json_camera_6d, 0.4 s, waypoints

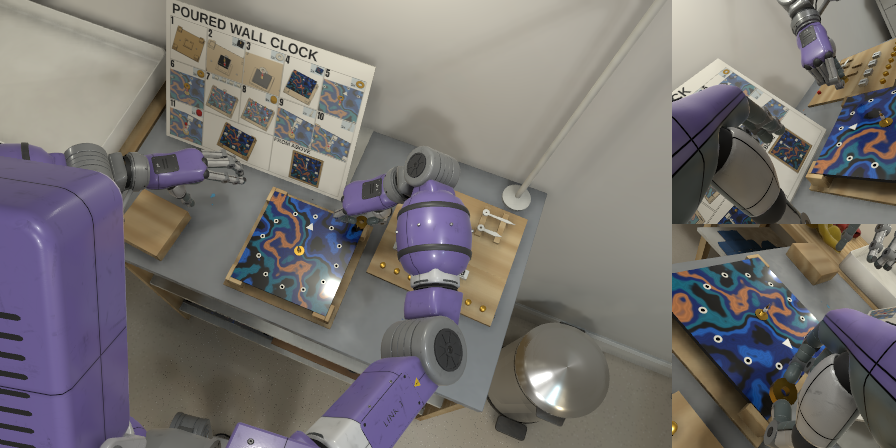R 49 -4 1046, 0 38 92, -100 -6 2, 10, tips 17 29 107, 18 63 108, 7 45 63, -10 43 56. L -226 -64 994, 35 25 90, -88 41 23, 96, tips 15 9 124, 21 -102 125, 4 -102 125, -12 -103 122. Base. Camera 1033, 0 -38 -92
{"right": {"position": [0.049, -0.004, 1.046], "rotation": [-0.066, 0.921, -0.383, -0.998, -0.063, 0.021], "gripper": 0.010, "thumb": [0.017, 0.029, 0.107], "index": [0.018, 0.063, 0.108], "middle": [0.007, 0.045, 0.063], "ring": [-0.010, 0.043, 0.056]}, "left": {"position": [-0.226, -0.064, 0.994], "rotation": [0.314, 0.877, -0.363, -0.882, 0.411, 0.230], "gripper": 0.096, "thumb": [0.015, 0.009, 0.124], "index": [0.021, -0.102, 0.125], "middle": [0.004, -0.102, 0.125], "ring": [-0.012, -0.103, 0.122]}, "base": [0.000, 0.000, 0.000]}

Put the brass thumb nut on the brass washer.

{"right": {"position": [-0.011, 0.014, 1.038], "rotation": [0.482, 0.809, -0.336, -0.876, 0.443, -0.190], "gripper": 0.000, "thumb": [0.018, 0.040, 0.102], "index": [0.020, 0.051, 0.102], "middle": [0.007, 0.045, 0.063], "ring": [-0.010, 0.043, 0.056]}, "left": {"position": [-0.226, -0.064, 0.994], "rotation": [0.322, 0.874, -0.364, -0.880, 0.418, 0.224], "gripper": 0.096, "thumb": [0.015, 0.008, 0.124], "index": [0.020, -0.102, 0.126], "middle": [0.004, -0.102, 0.125], "ring": [-0.012, -0.103, 0.122]}, "base": [0.000, 0.000, 0.000]}
